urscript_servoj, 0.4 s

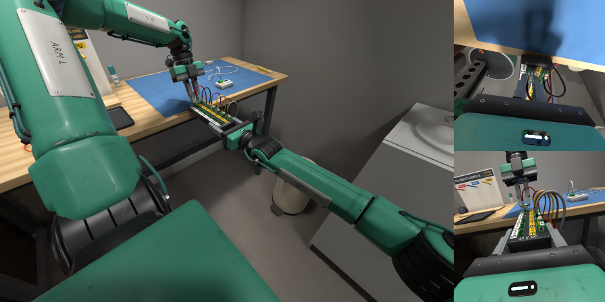R joints 77 -22 -93 68 -107 -4 6, 440 498 864, -2 100 2, 100 2 0, 70. L joints -2 128 -26 86 -27 79 -115, 428 634 905, 0 -36 -93, 100 1 0, 14. Torso joints 411. Camera 108 69 1210, 48 57 -66, 77 -64 0
servoj([1.3434, -0.3837, -1.6317, 1.1835, -1.8753, -0.0765, 0.1012]) # right
rq_move(93) # right
servoj([-0.0337, 2.2358, -0.4498, 1.4966, -0.4678, 1.3780, -2.0041]) # left
rq_move(223) # left
set_torso([0.411])

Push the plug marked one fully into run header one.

servoj([1.3421, -0.3850, -1.6341, 1.1803, -1.8756, -0.0805, 0.1016]) # right
rq_move(116) # right
servoj([-0.0479, 2.2331, -0.4631, 1.5093, -0.4664, 1.3466, -2.0152]) # left
rq_move(255) # left
set_torso([0.412])
